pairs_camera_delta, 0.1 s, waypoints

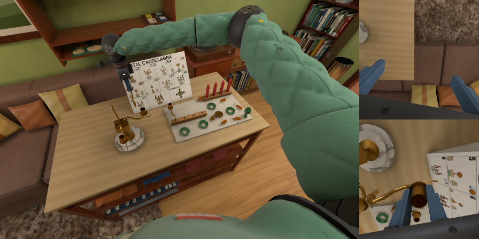R -263 -170 753, 4 64 77, -37 -70 60, 24. L -712 -114 316, 3 63 77, -99 15 -8, 110. Base. Head -9 50. Camera 707, -3 -63 -78

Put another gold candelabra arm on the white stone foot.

R: position x=-54 y=+32 z=-36 rotation rx=+0.6 ry=-0.6 rz=-0.3 grip=-24 | L: position x=-1 y=+0 z=-2 rotation rx=-0.3 ry=-0.3 rz=+0.0 | base forward=+0 left=+0 turn_left=+0.0 | head pan=+0.4 tilt=-0.1
